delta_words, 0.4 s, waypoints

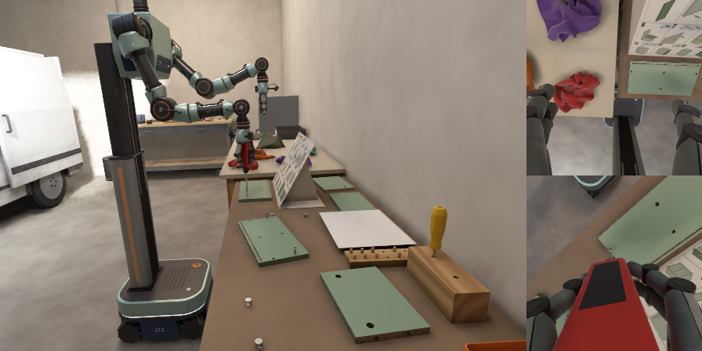R -88 278 1301, 1 100 2, 56 -2 83, 36, tips 0 -31 144, 12 20 148, -12 25 145. L 0 84 1660, 0 100 0, 3 0 -100, 126, tips 0 75 145, 12 -74 147, -12 -74 147. Base. Camera 458, -1 25 97, 100 4 0

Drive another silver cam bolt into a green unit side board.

R left 1 down 8 tipaway 0 close 15t500531488i500468486m500484495 L right 0 B500500500
